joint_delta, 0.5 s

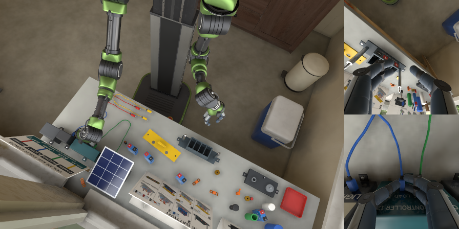R joints -8 31 55 -40 -91 -76, 648 -218 809, 6 -1 -100, 7 100 -1, 6, tips 0 -11 142, 12 13 145, -12 12 146. L joints 20 -18 135 -46 -105 -92, 323 399 941, 21 16 -97, -49 87 3, 34, tips 0 26 146, 12 -25 147, -12 -25 147. Torso joints 657. Base. Camera 842 241 2175, -36 -5 -93, -33 94 8

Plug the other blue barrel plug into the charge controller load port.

R500496506500499500494t500519491i500483493m500484493 L501498502501501500501t500500500i500500500m500500500
